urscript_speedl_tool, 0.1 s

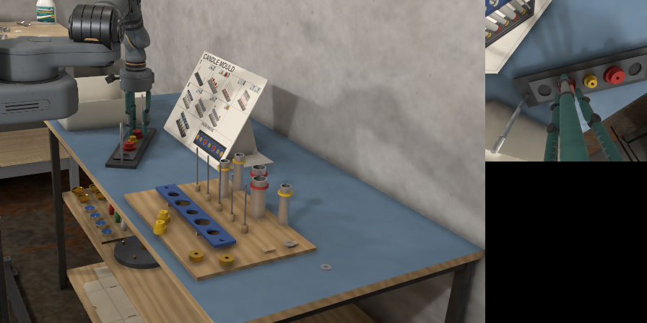R -310 651 1895, 0 100 0, 46 1 -89, 39. Base. Camera 693, 2 37 93, 100 -5 0

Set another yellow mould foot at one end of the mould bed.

speedl(in_tool([0.001, -0.001, -0.066, 0.00, 0.00, 0.00]), a=5)
rq_move(178)
set_base([0.000, 0.000, 0.00])
